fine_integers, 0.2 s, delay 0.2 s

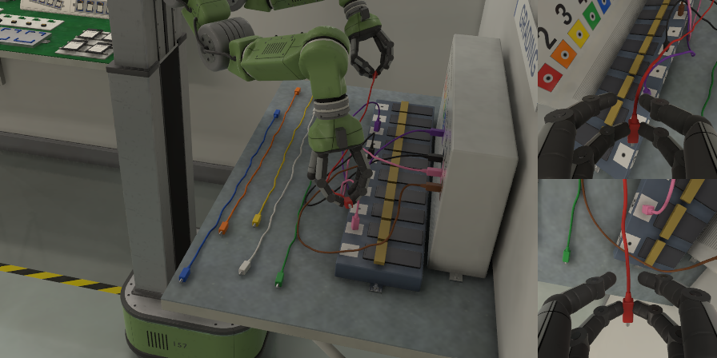R 464 -517 172, 23 -19 -95, 90 40 14, 23, tips 19 -19 147, 18 20 147, -18 11 145, -18 -10 145. L 471 66 171, 46 -54 -70, -88 -38 -29, 23, tips 18 20 147, 18 -19 147, -18 -3 145, -18 19 145. Base. Camera 535 -1454 816, -18 81 -55, 97 23 2
46377,-51738,17223,15706,23671,-372,2274,1876,-1921,14685,1842,1953,14663,-1842,1123,14537,-1842,-1036,14515,47125,6582,17083,22020,-16427,11241,2273,1790,1957,14685,1842,-1917,14664,-1842,-263,14466,-1842,1886,14547,0,0,0

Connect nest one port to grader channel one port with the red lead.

52567,-46546,18906,13795,24806,-54,2295,1880,-1929,14684,1842,1942,14609,-1842,-3873,10107,-1842,3897,10041,53144,6057,18451,20400,-14918,13961,2310,1794,1979,14692,1842,-1913,14678,-1842,4433,9864,-1842,-3420,10392,-2,18,1
